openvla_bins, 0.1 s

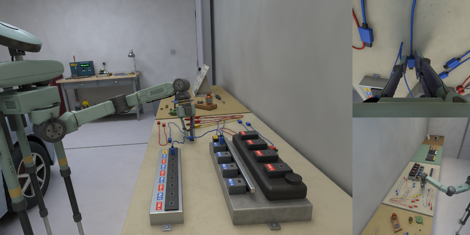R 66 84 1133, 16 99 3, 95 -16 27, 18. Base. Camera 447, -8 -95 -29

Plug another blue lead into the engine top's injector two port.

127 115 124 131 137 132 0 128 128 128
